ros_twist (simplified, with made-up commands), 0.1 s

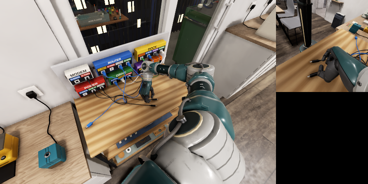R 343 -430 37, -39 -11 -91, -17 98 -5, 6, tips 18 32 106, 18 62 108, 7 43 75, -10 40 66, -21 39 60. Base. Head -46 52. Camera 105 -60 671, 43 -44 -79, -72 -70 0

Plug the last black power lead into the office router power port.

twist: {linear: {x: 0.024, y: -0.008, z: 0.000}, angular: {x: 0.04, y: 0.02, z: 0.65}}
gripper: {position: 0.006}
thumb: {thumb_x: 0.000, thumb_y: 0.000, thumb_z: 0.000}
index: {index_x: 0.000, index_y: 0.000, index_z: 0.000}
middle: {middle_x: 0.000, middle_y: 0.000, middle_z: 0.000}
ring: {ring_x: 0.000, ring_y: 0.000, ring_z: 0.000}
little: {little_x: 0.000, little_y: 0.000, little_z: 0.000}
cmd_vel: {linear: {x: 0.000, y: 0.000}, angular: {z: 0.00}}
head: {pan: 0.00, tilt: 0.00}
